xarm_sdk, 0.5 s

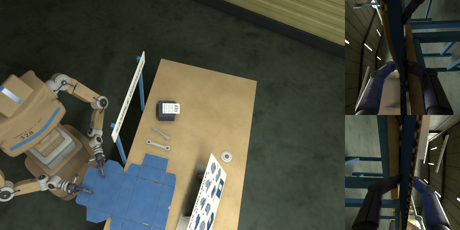R 570 -56 814, 91 42 0, 0 0 100, 0, tips 0 -6 145, 0 7 146. L 555 61 815, 85 -53 0, 0 0 -100, 0, tips 0 7 145, 0 -6 146. Base. Camera 1076 -66 2525, -24 38 -89, 78 63 6
right.set_servo_cartesian([570.3, -56.1, 814.4, 90.0, -0.1, 114.9])
right.set_gripper_position(0)
right.move_thumb(0.0, -5.8, 144.7)
right.move_index(0.0, 6.8, 145.8)
left.set_servo_cartesian([554.9, 61.4, 814.8, -90.0, -0.1, -122.1])
left.set_gripper_position(0)
left.move_thumb(0.0, 6.5, 145.0)
left.move_index(0.0, -6.0, 145.9)
base.move(0.0, 0.0, 0.0)

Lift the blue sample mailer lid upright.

right.set_servo_cartesian([577.8, -110.1, 865.1, 90.0, -0.1, 114.8])
right.move_thumb(0.0, 19.4, 128.0)
right.move_index(0.0, -31.5, 117.7)
left.set_servo_cartesian([563.0, 8.5, 865.4, -90.1, 0.0, -122.0])
left.move_thumb(0.0, -19.6, 128.1)
left.move_index(0.0, 31.6, 117.8)
base.move(0.1, 0.0, 0.0)
